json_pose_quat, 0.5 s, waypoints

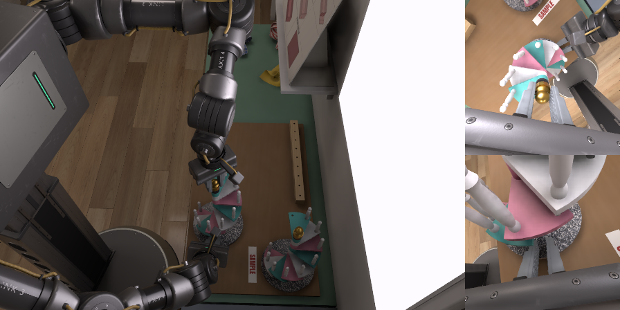R 459 84 34, -9 69 -71, 99 14 0, 14. L 450 150 264, 0 0 -100, -68 -74 0, 23. Base. Camera 651 -323 1140, -17 54 -82, 96 29 -1
{"right": {"position": [0.459, 0.084, 0.034], "rotation": [0.284, -0.608, -0.698, -0.250], "gripper": 0.014}, "left": {"position": [0.450, 0.150, 0.264], "rotation": [0.001, 0.932, -0.363, 0.000], "gripper": 0.023}, "base": [0.000, 0.000, 0.000]}

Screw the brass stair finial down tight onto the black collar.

{"right": {"position": [0.458, 0.084, 0.028], "rotation": [0.281, -0.610, -0.699, -0.246]}, "left": {"position": [0.450, 0.150, 0.259], "rotation": [0.001, 0.926, -0.377, 0.000], "gripper": 0.000}}
